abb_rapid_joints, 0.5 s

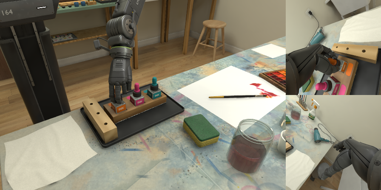R joints 128 47 -114 101 86 -67 55, 569 -201 348, 0 0 -100, 100 0 0, 81, tips 13 -10 103, 18 89 104, 3 90 105, -11 90 102, -24 88 86. L joints 102 32 -129 95 74 -24 36, 562 89 82, -1 2 -100, -75 66 2, 19, tips 13 -24 104, 21 -56 105, 4 -55 105, -8 -34 49, -18 -33 44. Torso joints 672. Base. Camera 1001 -169 442, -64 52 -57, 63 77 -1
T_ROB_R: MoveAbsJ [128.1,46.8,-114.3,101.5,85.8,-66.9,55.4], vmax, fine, tool0;
T_ROB_R: g_MoveTo 80.6;
T_ROB_R: Set_thumb [12.5,-10.4,103.3];
T_ROB_R: Set_index [17.8,89.0,104.3];
T_ROB_R: Set_middle [3.3,89.6,105.3];
T_ROB_R: Set_ring [-10.5,89.9,102.2];
T_ROB_R: Set_little [-23.7,87.8,85.8];
T_ROB_L: MoveAbsJ [101.5,31.7,-129.0,95.4,73.5,-24.0,35.9], vmax, fine, tool0;
T_ROB_L: g_MoveTo 19.2;
T_ROB_L: Set_thumb [12.9,-23.7,104.1];
T_ROB_L: Set_index [20.5,-55.9,104.8];
T_ROB_L: Set_middle [4.4,-55.2,105.1];
T_ROB_L: Set_ring [-7.8,-33.6,48.6];
T_ROB_L: Set_little [-17.7,-32.9,44.0];
Set_torso [671.6];
Set_base [0.0,0.0,0.0];

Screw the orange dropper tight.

T_ROB_R: MoveAbsJ [127.7,47.0,-113.7,101.4,85.6,-67.2,55.3], vmax, fine, tool0;
T_ROB_L: MoveAbsJ [80.4,30.4,-96.9,69.1,121.2,-57.9,-68.6], vmax, fine, tool0;
T_ROB_L: g_MoveTo 4.3;
T_ROB_L: Set_thumb [13.5,-42.5,98.0];
T_ROB_L: Set_index [18.9,-45.8,101.9];
T_ROB_L: Set_middle [4.5,-45.8,101.8];
T_ROB_L: Set_ring [-8.6,-35.5,47.0];
T_ROB_L: Set_little [-17.8,-34.3,42.9];
Set_base [-0.1,0.0,0.0];
